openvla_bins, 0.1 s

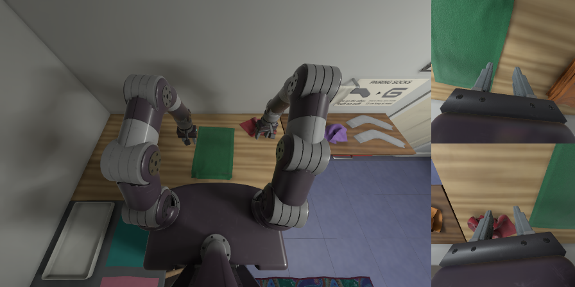R 258 -45 810, 1 49 87, -98 15 -8, 44. L -145 -12 818, 0 51 86, -100 1 0, 44. Base. Head 0 60. Camera 1650, 0 -50 -87

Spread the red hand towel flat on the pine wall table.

127 128 128 128 128 128 120 127 128 128 128 128 128 119 129 125 128 128 128
